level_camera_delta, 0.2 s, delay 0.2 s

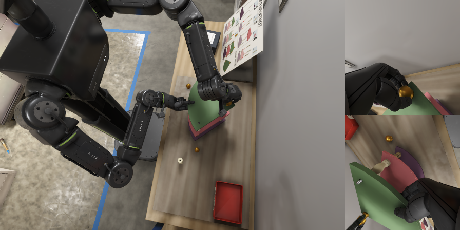R 25 707 305, 99 -2 14, 2 100 1, 7, tips 13 30 104, 19 49 105, 6 49 105, -9 36 47, -18 35 42. L 175 678 293, 1 100 0, -92 1 -39, 20, tips 11 -22 104, 20 -55 105, 5 -55 105, -8 -34 48, -18 -34 44. Base. Camera 941, -8 94 34, 100 8 0

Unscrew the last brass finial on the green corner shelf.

R499500501500500500493t502520491i499491496m499492496r500500500l500500500 L498500503500591501505t501504500i500497500m500498500r500501502l500501500 B500500500
